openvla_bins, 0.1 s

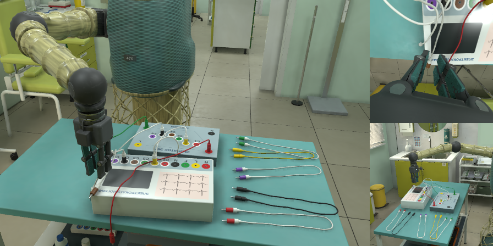R -229 116 866, -2 88 48, 93 20 -32, 22. Camera 664, 2 -88 -48

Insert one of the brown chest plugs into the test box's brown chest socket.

128 134 131 128 127 127 51
